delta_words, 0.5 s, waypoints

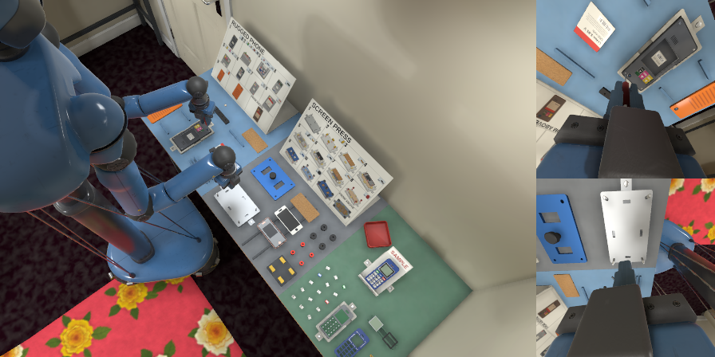R -140 1271 530, 0 100 -1, -68 0 -73, 0. L -257 1304 834, 0 100 0, -96 0 29, 14. Base. Camera 1407, 0 92 40, 100 0 0

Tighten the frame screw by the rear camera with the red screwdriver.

R right 0 open 1 L right 2 down 1 away 2 ccw 65 close 13 B500500500
